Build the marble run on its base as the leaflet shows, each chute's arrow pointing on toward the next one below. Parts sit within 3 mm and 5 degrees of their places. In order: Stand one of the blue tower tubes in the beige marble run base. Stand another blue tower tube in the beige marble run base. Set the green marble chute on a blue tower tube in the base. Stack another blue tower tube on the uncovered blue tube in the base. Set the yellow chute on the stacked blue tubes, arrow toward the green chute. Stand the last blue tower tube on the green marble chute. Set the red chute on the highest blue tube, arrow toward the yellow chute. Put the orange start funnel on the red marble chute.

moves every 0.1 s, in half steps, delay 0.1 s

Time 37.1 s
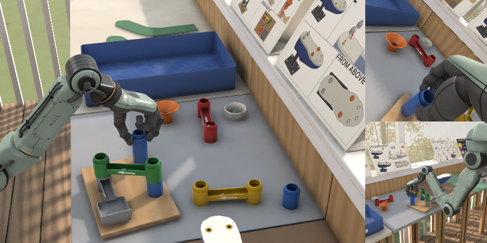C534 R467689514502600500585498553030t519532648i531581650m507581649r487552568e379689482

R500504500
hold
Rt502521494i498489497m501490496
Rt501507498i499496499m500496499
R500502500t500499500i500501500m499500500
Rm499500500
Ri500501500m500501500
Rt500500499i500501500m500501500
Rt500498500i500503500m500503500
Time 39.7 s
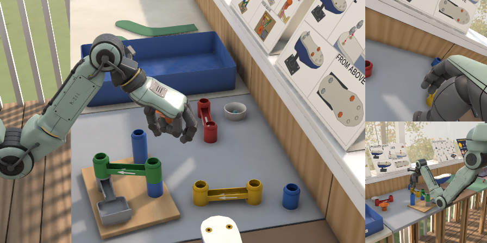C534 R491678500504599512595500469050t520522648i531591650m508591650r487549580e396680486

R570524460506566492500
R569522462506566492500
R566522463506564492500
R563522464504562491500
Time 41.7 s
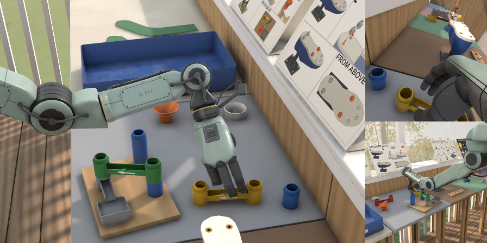C534 R528700480531595500501500400038t520528648i531585650m508584650r487549580e422654492

R499528502t500509500i500495500m500495500
R500514500t500497500i500495500m500501500
Rt500503499i500497499m500497499r500500499
Rt501515495i499492497m500491496r500500497
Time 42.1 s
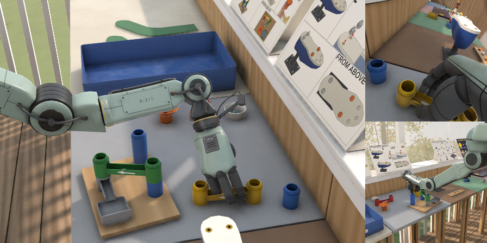C534 R528706480531595500501500400024t520534649i531577650m508577650r487549580e421654492

Rt502527491i498488496m500486495r500500496
Rt503529490i498488496m499487494r500500496
Ri498487496m499486495r500500497
Rr500500497
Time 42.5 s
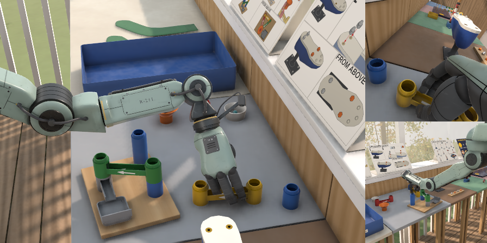C534 R528707480531595500501500400020t520535648i531575649m508575649r487549576e421654492

Rr500500497
R500496500500498500500r500501497
R500476500500492500500r500501497
R497456501500482500500
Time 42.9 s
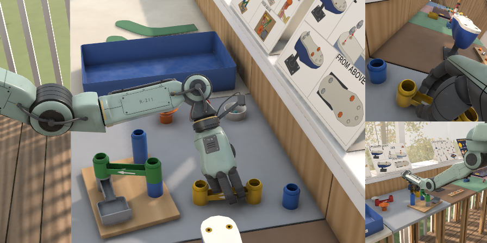C534 R528706480531595501502500400020t520536648i531575650m508575650r487549572e421654492

R490448502500474500500m499486494r500501497
R484448502500468500500
R483452504500464500500
R474454509500460500500r500501499
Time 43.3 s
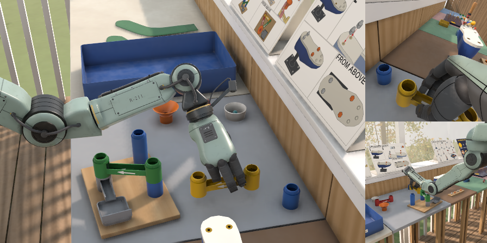C534 R526696481531595506520500402020t520536648i531575650m508575650r487550569e416661490

R464454513500456500500
R455454518500452500500
R447454521500448500500
R439458524500444500500
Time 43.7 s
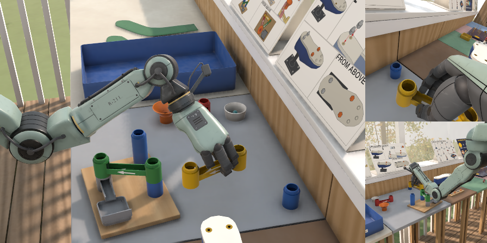C534 R518686484527595516551500414020t520536648i531575650m508575650r487551568e407671486

R432464527500440500500
R426466531502436501500
R423468532502434501500
R422472534501434503500
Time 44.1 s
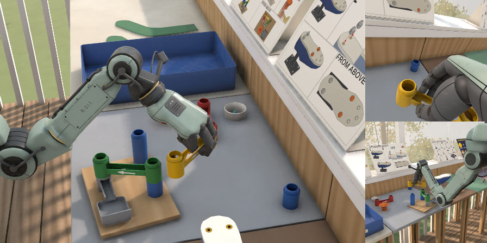C534 R503677490518595526584499445020t520536648i531575650m508575650r487551568e398678481

R420474533501434503500
R421476536501434503500
R421484537501434503500
R422494534501436503500
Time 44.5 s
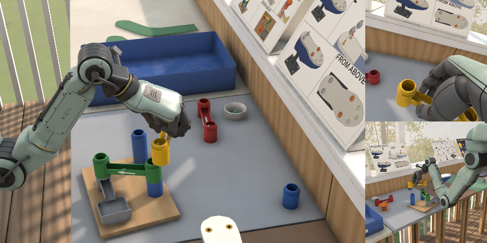C534 R485671498504595530600498492020t520536648i531575650m508575650r487551568e394681476

R441510525503446503500
R467524516503460503500
R485520509503478503500
R497508503
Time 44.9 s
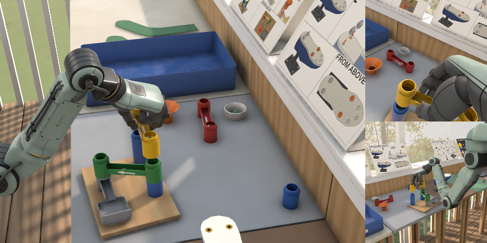C534 R471672503491595529595499532020t520536648i531575650m508575650r487551568e391683473

hold
hold
R500514500498502499500
R502526501495502496500
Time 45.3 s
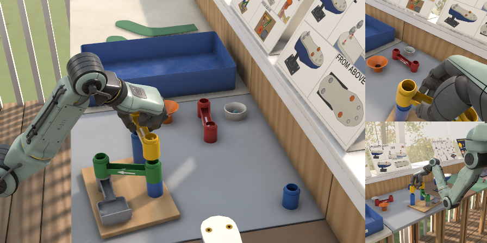C534 R471673504489595530594499535020t520536648i531575650m508575650r487551568e391683473

R502524501
R500520500
R500518500
R500514500
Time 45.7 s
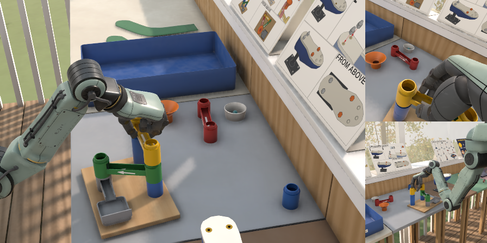C534 R471679504491596528594498534020t520536648i531575650m508575650r487551568e387685474

R500508500
hold
hold
R500502500t501514496i499493498m500493497
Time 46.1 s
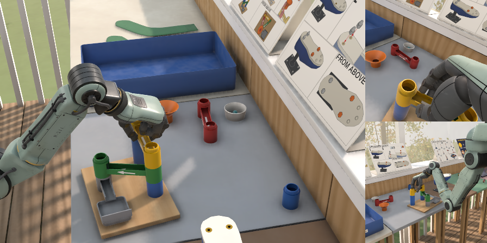C534 R471680504492596528594498535020t520536648i531575650m508575650r487551568e386686474

Rt499500500i500499500m500499500
Rt500499500i500501500m500501500
hold
Rt500500499i500501500m500501500
Ri500501500m500501500
Rt500496500i500506500m500505500r500500501
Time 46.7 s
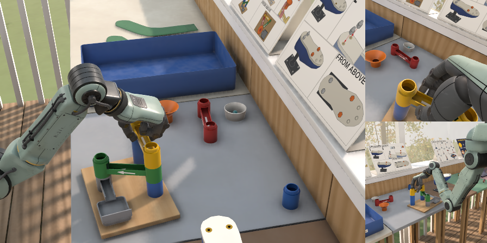C534 R471680504492596528594498534025t520533648i531577650m508577650r487551568e386686474

Rt500491501i500509500m500510500r500498505
Rt500488501i500511500m500512500r500499506
Rt500492501i500509500m500509500r500499507
Ri500505500r500499506
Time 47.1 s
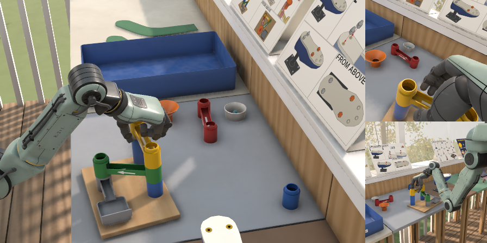C534 R471680504491596528594498534045t520523648i531587650m508588650r487550573e386686474

Rr500499505
R500488500i500501500m500501500r500499503
R501462498t500497500i500504500m500504500
R516444494497504497500t500496500i500505500m500505500
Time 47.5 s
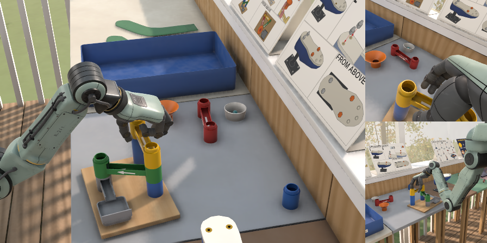C534 R471678504491596528594498534051t520521649i531591650m508591650r487549579e387686474

R548446486495508491500r500500501
R573462477495510491500
R590486469493512491500
R595506467494512489500
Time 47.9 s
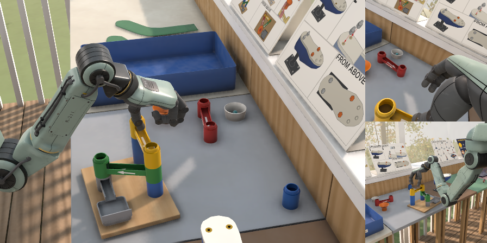C534 R483668500498597525596494529059t520517649i531595650m508595650r487548580e397680473

R595518467494512489500
R593522466492512488500
R594524469493514486500
R594524469493514486500
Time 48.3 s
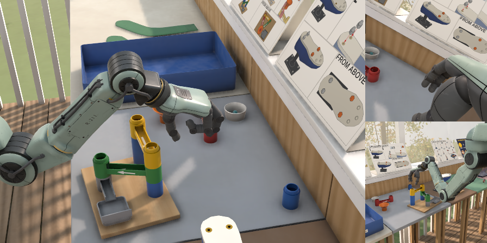C534 R504672492507598520597489521059t520517649i531595650m508596650r487548580e404674472

R594526469492512488500
R594524469492512488500
R594526469490514487500
R594526469490514487500
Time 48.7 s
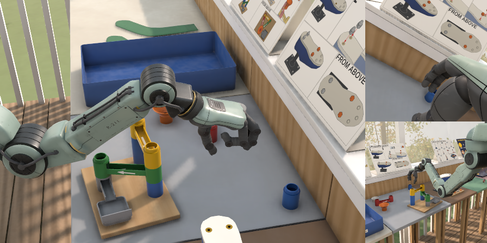C534 R526678485516598514598482513059t520517649i531595650m508596650r487548580e411668471

R593526471492512488500
R589528471492512488500
R577534473491512490500
R568538479491510490500
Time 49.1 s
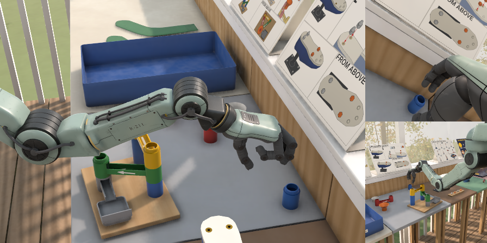C534 R546684478523597506597476505059t520517649i531595650m508596650r487548580e420659471

R552540486493508491500
R533542490495506491500
R515532496496504494500
R504514500
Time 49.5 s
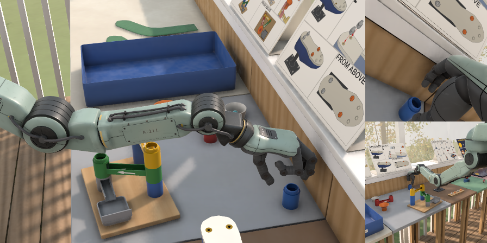C534 R556692475528596501596472501059t520517649i531595650m508596650r487548580e425651472

hold
hold
R506520501t500504500i500498500m500497500
R513540501t500507500i500494500m500493500
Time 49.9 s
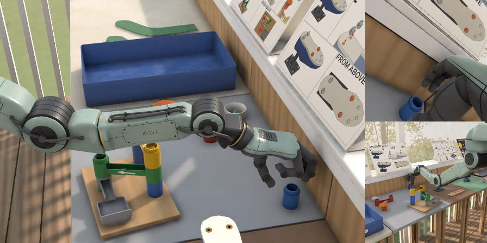C534 R557693475529596500596471501059t520517649i531595650m508596650r487548580e425651472

R512548503t500510500i500491500m500491500
R510546502t500511500i500490500m500490500
R506534501t500511500i500489500m500489500
R502524501t500503500i500495500m500494500
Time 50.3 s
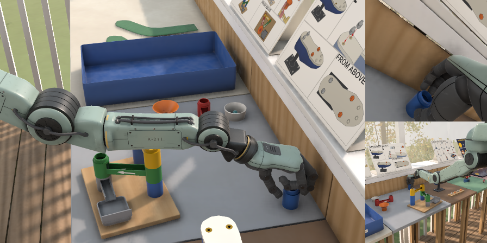C534 R559703475529596500596471501037t520529649i531585650m508585650r487548580e428646472

R500514500500502500500t500504498i499498499m500497498r500500499
R497512501t502517495i499494498m500493496r500500497
Rt503528492i498488497m500488495r500500496
Rt503529491i498486496m499487495r500500496
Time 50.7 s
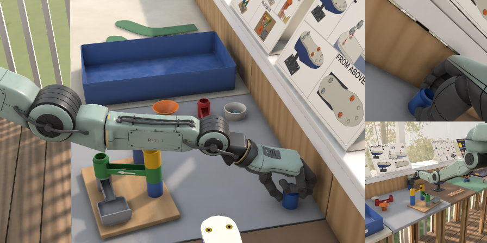C534 R560705475529596500596471500034t520530648i531584650m508583649r487549578e429644472

Ri498485496m499486495r500500497
Rt503528491r500500497
Rr500500497
Rr500501497
R500500500r500501497
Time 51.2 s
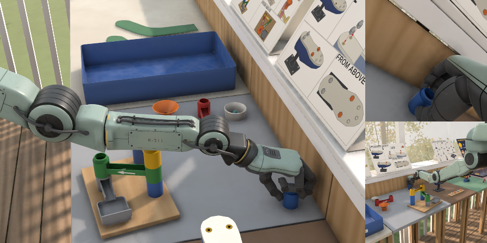C534 R559705475529596500596471500032t520531648i531583649m508582649r487549573e429644472

R498474499499502497500
R496444500500506496500r500501497
R486430503500508496500
R476434505500508496500
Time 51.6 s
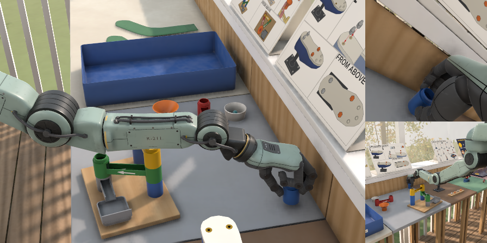C534 R559699475531595499595469499032t520531648i531583649m507582649r487550570e427649473

R472440505500508496500t502528491m500487496r500501499
R465444506500510496500
R451446507502510494500
R442448508502510494500
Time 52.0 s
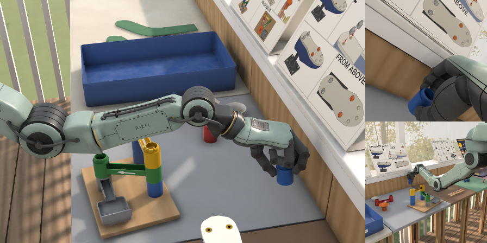C534 R553685476534594497594466492032t520531648i531583649m508582649r487551568e420658475

R433450508500510496500
R426454509500512496500
R416460512502512496500
R407462514502512496500
